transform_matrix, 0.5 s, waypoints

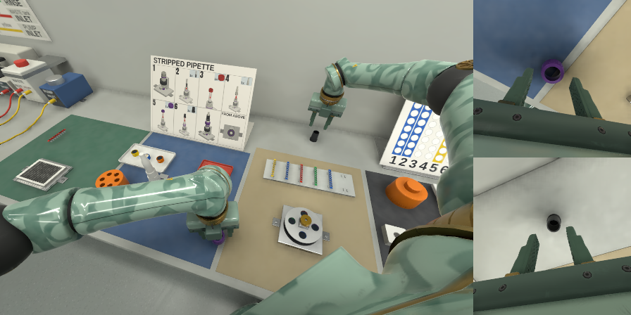R 514 -593 85, 9 -12 -99, -79 -61 0, 43. L 333 -79 42, -1 0 -100, -39 -92 0, 57. Base. Head -28 48. Camera 145 -37 546, 59 -31 -74, -47 -88 0
right matrix: 0.607 -0.790 0.089 0.514 -0.781 -0.613 -0.120 -0.593 0.149 0.004 -0.989 0.085; gripper: 0.043
left matrix: 0.922 -0.387 -0.006 0.333 -0.387 -0.922 0.000 -0.079 -0.005 0.002 -1.000 0.042; gripper: 0.057
base: 0.000 0.000 0.000
head: -0.488 0.839

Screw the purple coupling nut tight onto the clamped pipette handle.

left matrix: 0.922 -0.388 -0.005 0.334 -0.388 -0.922 -0.001 -0.080 -0.004 0.003 -1.000 0.023
